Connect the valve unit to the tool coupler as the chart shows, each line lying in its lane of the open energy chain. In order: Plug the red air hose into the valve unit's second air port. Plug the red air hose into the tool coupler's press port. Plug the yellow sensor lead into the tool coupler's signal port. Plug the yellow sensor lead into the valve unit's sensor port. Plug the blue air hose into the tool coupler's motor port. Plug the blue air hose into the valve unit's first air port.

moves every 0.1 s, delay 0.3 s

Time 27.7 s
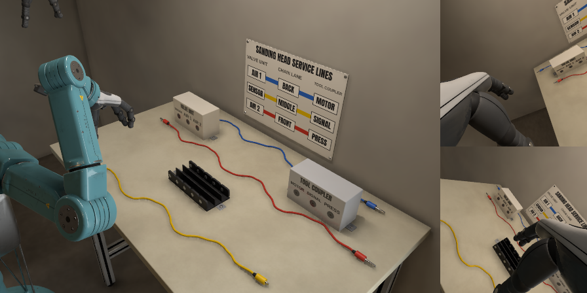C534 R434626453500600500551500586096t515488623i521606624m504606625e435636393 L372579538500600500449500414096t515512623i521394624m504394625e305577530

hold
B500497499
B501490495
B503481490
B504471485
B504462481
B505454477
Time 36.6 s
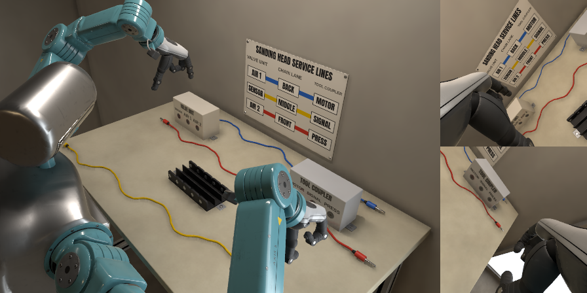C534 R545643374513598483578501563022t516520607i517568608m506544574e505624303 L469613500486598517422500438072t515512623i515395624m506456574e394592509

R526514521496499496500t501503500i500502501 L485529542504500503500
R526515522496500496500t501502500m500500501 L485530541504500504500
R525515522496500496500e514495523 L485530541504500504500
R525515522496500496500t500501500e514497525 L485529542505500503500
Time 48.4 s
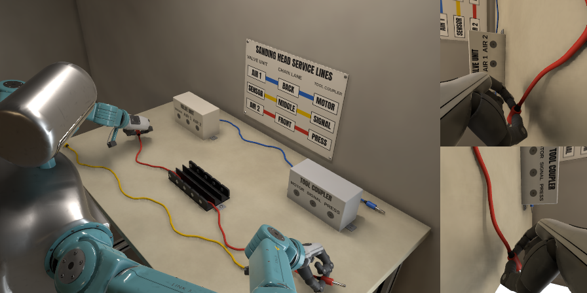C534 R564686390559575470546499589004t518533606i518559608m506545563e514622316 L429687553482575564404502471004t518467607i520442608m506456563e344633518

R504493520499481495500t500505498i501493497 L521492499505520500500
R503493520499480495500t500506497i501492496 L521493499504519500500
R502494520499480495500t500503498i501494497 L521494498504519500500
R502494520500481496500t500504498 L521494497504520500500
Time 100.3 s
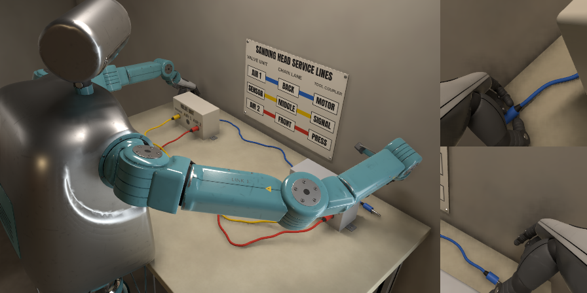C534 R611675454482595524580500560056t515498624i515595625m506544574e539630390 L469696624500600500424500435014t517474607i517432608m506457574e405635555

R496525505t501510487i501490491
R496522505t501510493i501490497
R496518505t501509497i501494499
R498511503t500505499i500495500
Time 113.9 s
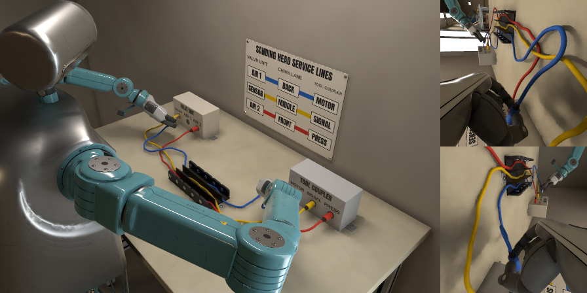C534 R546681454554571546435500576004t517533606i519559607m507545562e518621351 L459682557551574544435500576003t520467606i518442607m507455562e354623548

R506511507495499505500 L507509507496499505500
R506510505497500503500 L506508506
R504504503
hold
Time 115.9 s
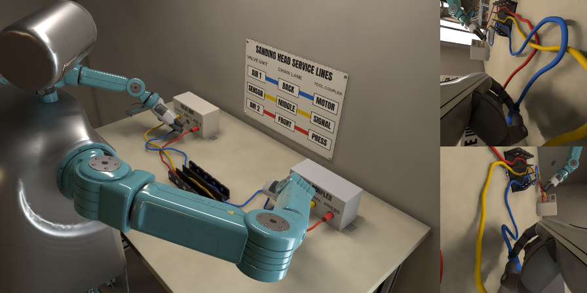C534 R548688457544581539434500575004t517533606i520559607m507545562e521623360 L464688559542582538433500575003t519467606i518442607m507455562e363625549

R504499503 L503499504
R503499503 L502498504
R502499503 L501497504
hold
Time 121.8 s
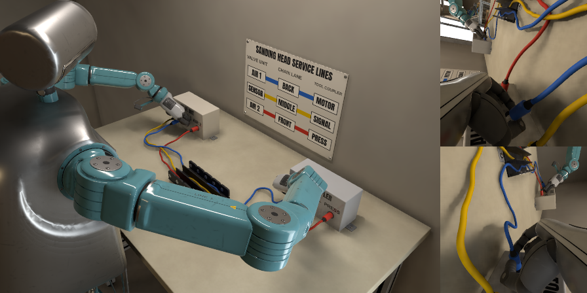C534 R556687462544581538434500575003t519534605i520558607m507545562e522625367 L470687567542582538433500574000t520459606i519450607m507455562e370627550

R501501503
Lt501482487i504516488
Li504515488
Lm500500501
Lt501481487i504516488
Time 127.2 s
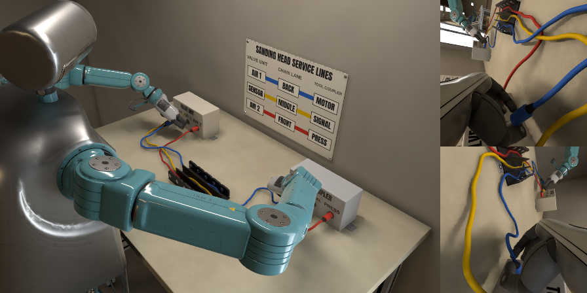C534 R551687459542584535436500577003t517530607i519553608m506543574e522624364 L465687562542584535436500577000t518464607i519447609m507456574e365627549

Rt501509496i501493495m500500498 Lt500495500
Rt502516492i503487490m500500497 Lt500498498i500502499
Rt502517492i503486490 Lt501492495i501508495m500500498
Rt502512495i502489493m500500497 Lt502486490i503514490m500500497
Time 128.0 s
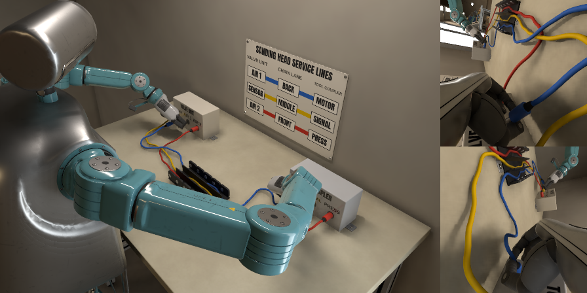C534 R552687459542584535436500577000t517534606i519551607m506543571e522624363 L466687562542584535436500577000t517459606i519450607m507456572e365627549

R500500501t503520488i504481485m500500497 L500500501m500500497
R502500502m500500497 L502500502m500500497
R503500504m500500497 L504500503m500500497
R504499505m500501498 L505500504m500500497
R506499505i504481486m500501498 L505500505m500500497
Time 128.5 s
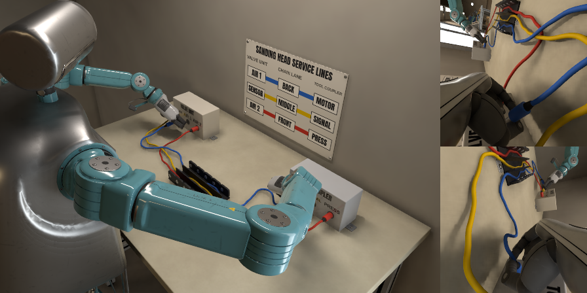C534 R552687459542584535436500577000t517535606i520550607m506544566e522624364 L466687563542584535436500577000t517459606i520450607m507456567e366627549

R508499506500500499500 L505501505m500499498
R508499506m500501499 L505501504
R508498507 L505501503m500499499
R508498507 L503501503
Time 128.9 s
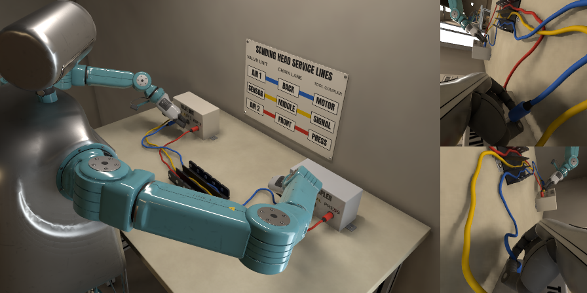C534 R552688460541584535436500577000t518535605i520550607m506544563e522624365 L467687564542584535436500577000t517459606i520450607m507456564e368628549

L502501503
hold
hold
hold
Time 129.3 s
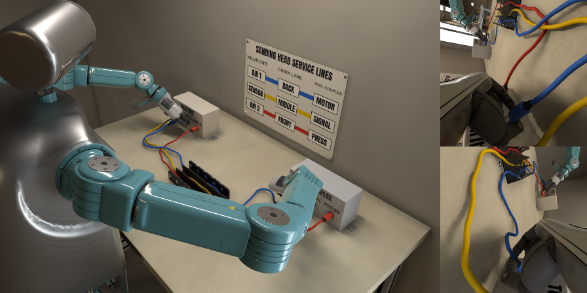C534 R552688460542584534436500577000t518535605i520550606m506545562e522624365 L469687565542584535436500577000t517459606i520450607m507455563e370628549

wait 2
L501502502
hold
L502502501
hold
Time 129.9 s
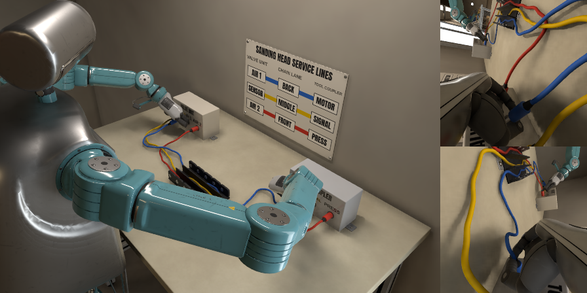C534 R553688460542584535436500577000t518535605i520550606m506545562e522624365 L469687565542584535436500577000t517459606i520450607m507455563e370628549

hold
hold
hold
R504497504 L500501501
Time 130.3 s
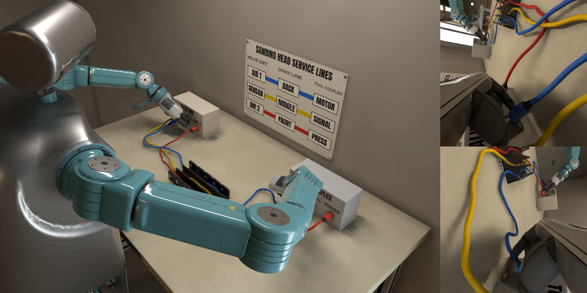C534 R553688460542584535436500577000t518535605i520550606m506545562e522624365 L469687565542584535436500577000t517459606i520450607m507455563e370628549

R501497501 L499501500
R499498500
R498498499 L499501499
hold
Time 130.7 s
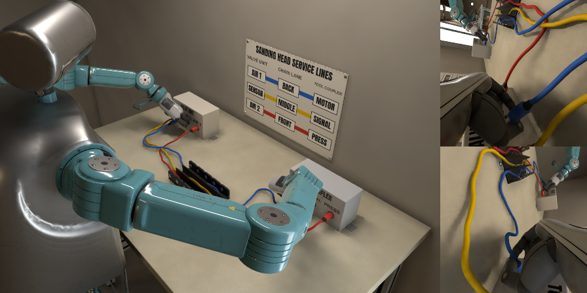C534 R552688460542584535436500577000t518535605i520550606m506545562e522624365 L469687565542584535436500577000t517459606i520450607m507455563e369628549

R499499500
hold
hold
hold
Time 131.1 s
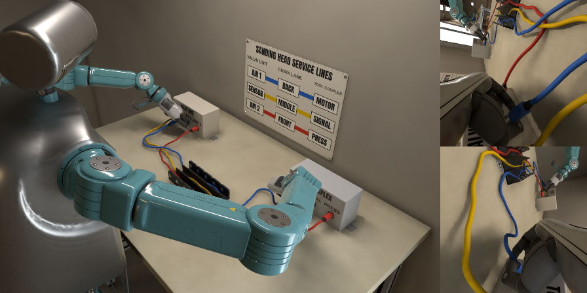C534 R552687459542584535436500577000t517535606i520550607m506545562e522624364 L469687565542584535436500577000t517459606i520450607m507455563e369628549

hold
L499499499
L498498499
hold
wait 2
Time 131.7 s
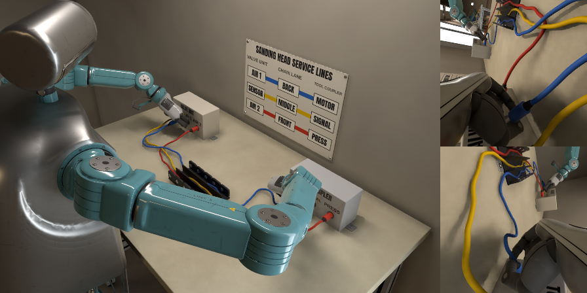C534 R552687459542584535436500577000t517535606i519551607m506545562e522624364 L468687565542584535436500577000t517459606i520450607m507455563e369628549

hold
Rt503518489i504483487m500500501 L498497500500496500500
Rt501508495i501496495m500500502 L495493499500493500500
Rt500494500i498513500m500499506 L491491499501490500500
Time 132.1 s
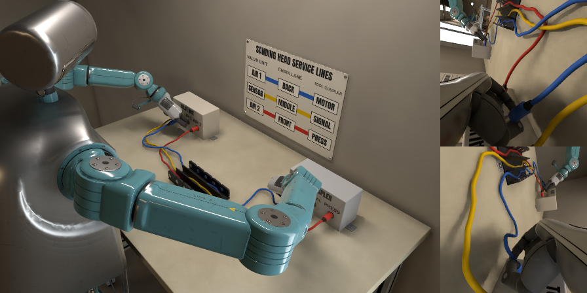C534 R552687459542584535436500577000t517535606i519550607m506545562e522624364 L468687565542584535436500577000t517459606i520450607m507455563e369628549

Rt499489501i497520500m500499506 L489490501501489500500
Rt499487502i497521501m500499505 L485493504500487500500
Rt500490502i499512501 L482496507499486501500e483488499
Rt500496499m500500505 L480498509499485501500e484488499
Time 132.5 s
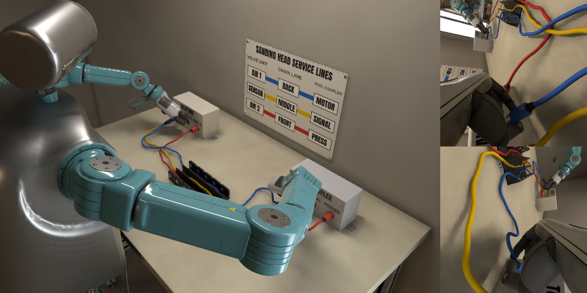C534 R552687459542584535436500577007t517531606i518560607m506544567e522624364 L465684565537583541427500568000t517459606i520450607m507455563e364624550

R500499500t500499499i500499500m500500505 L479499510499485500500e483491498
R498492498i500499500 L478500510499484500500e481497496
R496483496500501500500 L478500511499484500500
R493475492500503501500 L477501510499485501500
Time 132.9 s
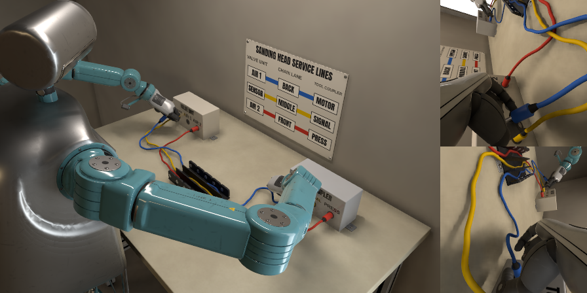C534 R551687459542584535436500577021t517522607i517572608m506544573e522624364 L456683569527584547414500551000t517459606i520450607m507455563e356620549

R490471488500506501500e496480481 L477502510499485501500
R488469484499508501500 L477501510499484500500
R487468482499510501500 L477502510500484500500
R487468482499510501500 L477504510500485500500
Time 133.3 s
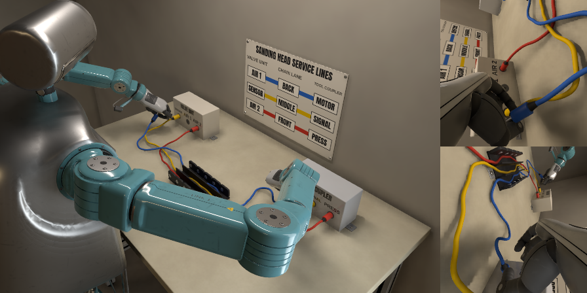C534 R549678456543584533439500580021t516522606i517571608m506544574e521618358 L446683573516585550405500531000t517459606i520450607m507455563e349620547

R488469483500510501500 L478506509500486500500
R490475486499509502500 L478507508500486500500
R492481489499507502500 L479509507500486500500
R496490495 L480512506500487500500
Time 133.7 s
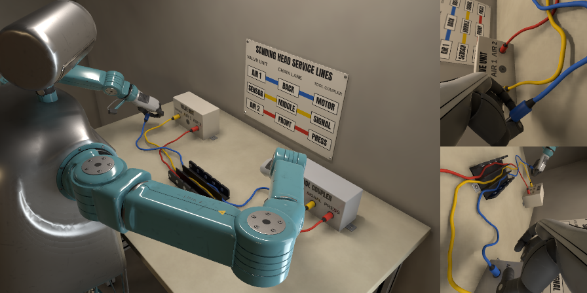C534 R544664448547585526451500587021t516522606i517571608m506544574e517612348 L436685578505585552400500509000t517459606i520450607m507455563e343619545

R499497498500501500500 L483514505500488500500
L488515504500491500500
L493515502500495500500
L497510500
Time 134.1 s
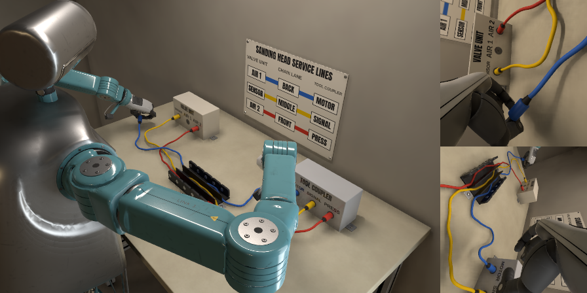C534 R542659445547585522457500590021t516522606i517571608m506544574e515611345 L428689580495585552400500490000t517459606i520450607m507455563e340620543

hold
hold
hold
L500499500
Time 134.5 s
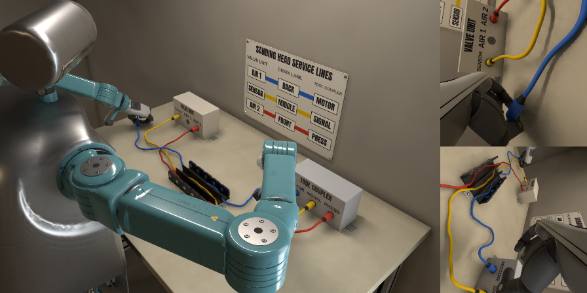C534 R542659445547585522457500590021t516522606i517571608m506544574e515611345 L425693581493585552401500486000t517459606i520450607m507455563e340621543

L499498500t503485492i503513492m500500501
L498496500t499503506i499495506m500501505
L498495500t496524512i496473512m499501507
L497495500t498533512i496466512m499501510
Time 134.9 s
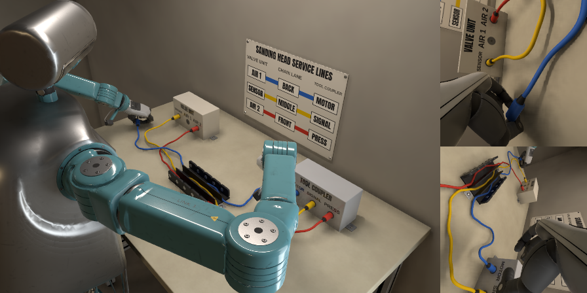C534 R542659445547585522457500590021t516522606i517571608m506544574e515611345 L425693581493585552401500486000t517459606i519449607m507455563e340621543

L496496500t498529508i497470507
L495497499t500517502m500500505
L495498499
L495499499t500503500i500498500
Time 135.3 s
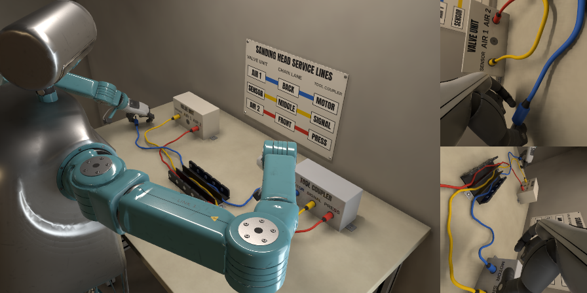C534 R542659445547585522457500590021t516522606i517571608m506544574e515611345 L424691581493585552401500486034t515486619i515419620m506456572e338620542

L496499498
L497499497
L498497496
L498495494t501500500
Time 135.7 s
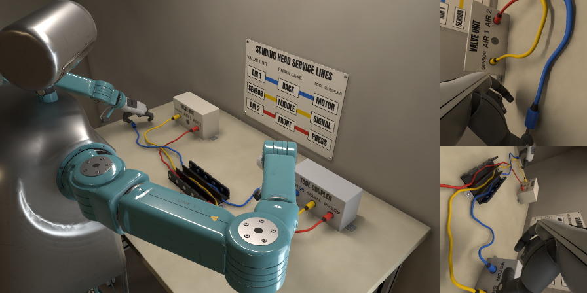C534 R542659445547585522457500590021t516522606i517571608m506544574e515611345 L422690580493585552401500486043t515493619i515413620m506456574e337619542

L499493493
L499494494
L500496497
L500499499
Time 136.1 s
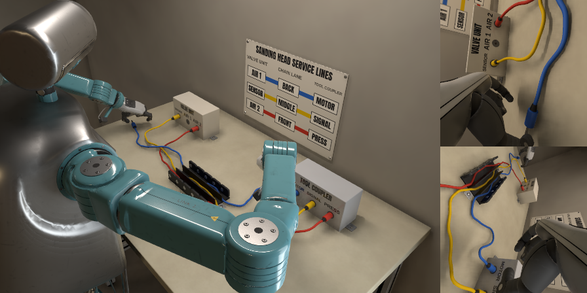C534 R542659445547585522457500590021t516522606i517571608m506544574e515611345 L421688578493585552401500486043t515493620i515413620m506456574e335618541

hold
hold
hold
L499501499500497500500t500498497i500503496
L497501498499493500500t500492488i500508487
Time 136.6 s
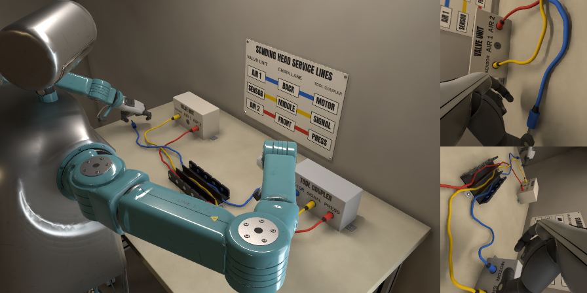C534 R542659445547585522457500590021t516522606i517571608m506544574e515611345 L421687577493585552401500486043t515493620i515413620m506456574e335618541

L496501498499490500500t501489487i501511488
L495502497500487500500t501490490i502510492
L495507497500487500500t501490496i501510498
L495511497500489500500t500496499i500501499
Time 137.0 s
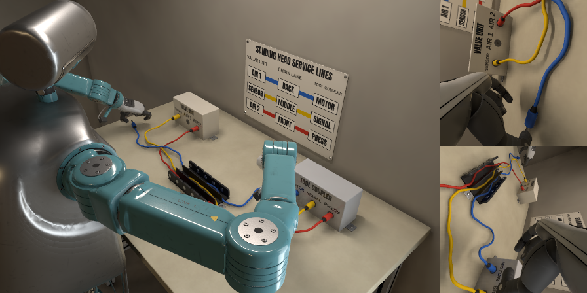C534 R542659445547585522457500590021t516522606i517571608m506544574e515611345 L420688576488586550403500478032t516485610i515422610m506456574e335618541

L497515498500493501500t500495499i500505498m500500499
L499516499t500502500i500503500m500501500
L499511500500499500500t501499500m500501500
Lt500499500i500502501m500500501
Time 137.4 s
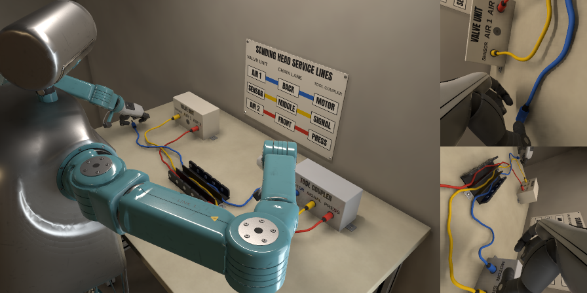C534 R542659445547585522457500590021t516522606i517571608m506544574e515611345 L418692575480585548407500463020t516478606i517428607m506456574e338621542

Lt500496500
Lt500498499i501504498m500499500
Lt501492497i502510496m500500497
Lt501493498
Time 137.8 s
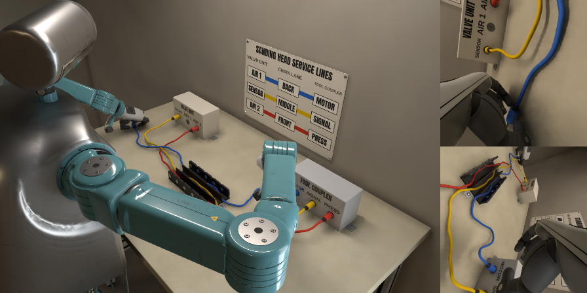C534 R542659445547585522457500590021t516522606i517571608m506544574e515611345 L418695575480585548408500462017t517476606i517432608m506457575e339622542

Lt501491497i501509497m500500497
Lt500500502i499500503m500500502
Lt500503502i499498503
Lt500499500i500502500m500500501
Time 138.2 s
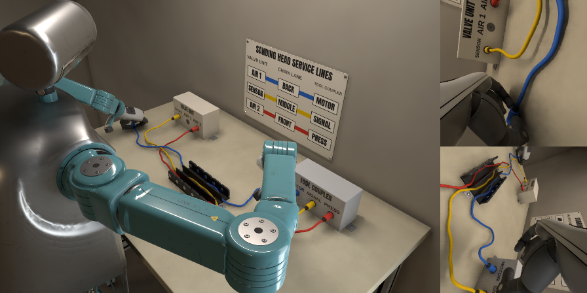C534 R542659445547585522457500590021t516522606i517571608m506544574e515611345 L418695575480585548408500462006t517469604i519441605m506457572e339622542

Lt501492497i502509496m500500497
Lt501490496i502510495
Lt501491497i502509497m500500497
Lt501491496i502510496m500500497
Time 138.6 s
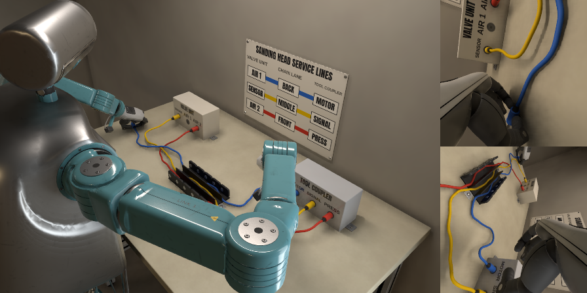C534 R542659445547585522457500590021t516522606i517571608m506544574e515611345 L418695575480585548408500462005t518469605i519441606m506457572e339622542

Lt501490496m500500497
Lm500500497
Lm500500497
hold
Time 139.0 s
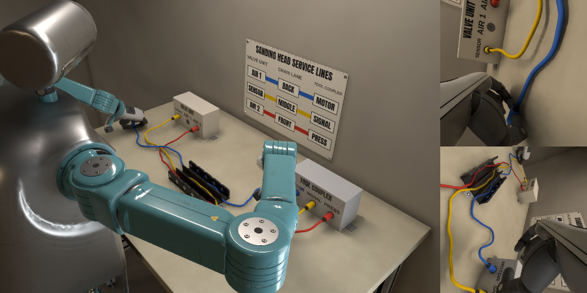C534 R542659445547585522457500590021t516522606i517571608m506544574e515611345 L418695575480585548408500462003t518467606i520442608m506457568e339622542

L500496500503500502500m500500497
L501492499506501503500
L504490498507503502500
L506491497506506501500i500511494m500499499
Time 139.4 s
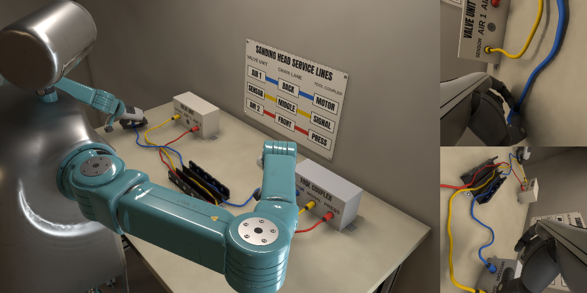C534 R542659445547585522457500590021t516522606i517571608m506544574e515611345 L418694575479585549408500462003t518467606i521441608m506457565e339622542

L509493496503510501500
L511496494500513501500
L513497493499515500500
L514497493500516500500
